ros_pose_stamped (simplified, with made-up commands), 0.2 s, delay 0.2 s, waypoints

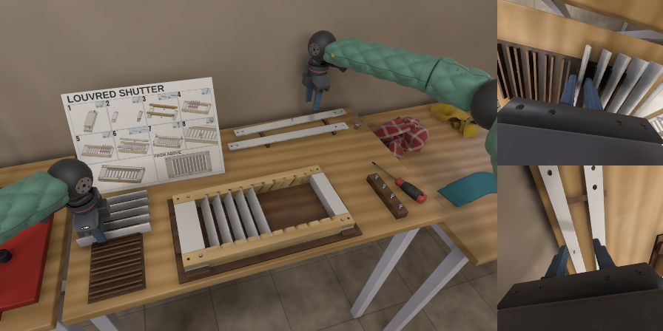R 997 -307 108, 0 0 -100, -100 -3 0, 47. L 689 421 36, 0 0 -100, 100 -1 0, 17. Base. Camera 139 193 736, 68 -21 -70, -29 -96 1
right_pose: {position: {x: 0.9967, y: -0.3074, z: 0.1081}, orientation: {x: 0.718, y: -0.696, z: -0.003, w: 0.000}}
right_gripper: {position: 0.0468}
left_pose: {position: {x: 0.6887, y: 0.4213, z: 0.0365}, orientation: {x: 0.709, y: 0.705, z: 0.002, w: 0.001}}
left_gripper: {position: 0.0169}
base: {forward: 0.0000, left: 0.0000, turn_left: 0.000}

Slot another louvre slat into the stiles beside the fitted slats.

right_pose: {position: {x: 0.9966, y: -0.3083, z: 0.1079}, orientation: {x: 0.721, y: -0.693, z: -0.004, w: -0.001}}
left_pose: {position: {x: 0.6887, y: 0.4213, z: 0.0368}, orientation: {x: 0.709, y: 0.705, z: 0.002, w: 0.000}}
left_gripper: {position: 0.0000}
base: {forward: 0.0001, left: 0.0006, turn_left: 0.000}
